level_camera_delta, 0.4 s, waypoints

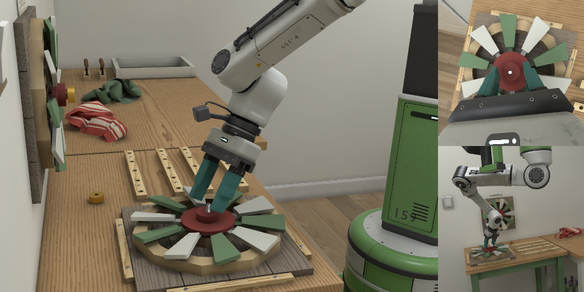R -10 398 840, -40 86 -31, -62 -1 78, 52. Base. Camera 483, 1 33 94, 100 -2 0

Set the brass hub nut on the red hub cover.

R460475526525455514496 B500500500
